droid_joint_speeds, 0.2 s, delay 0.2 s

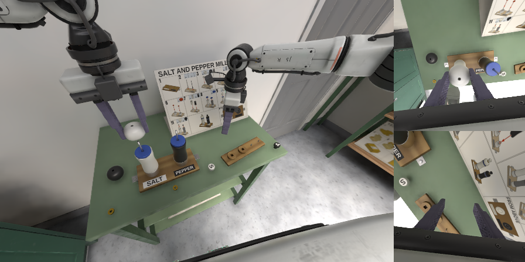R joints 108 38 -113 87 -75 79 -19, 518 -221 86, 0 0 -100, 90 -43 0, 72. L joints 124 27 -106 98 -61 87 -102, 428 98 211, 0 0 -100, 21 -98 0, 48. Torso joints 359. Base. Camera 148 -17 469, 68 -14 -72, -21 -98 0

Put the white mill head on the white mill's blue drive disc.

[0.00, 0.00, 0.00, 0.00, 0.00, 0.00, 0.00, 0.43, 0.01, 0.02, 0.01, 0.10, 0.00, -0.03, 0.07, 0.67, 0.000, 0.000, 0.000, 0.00]
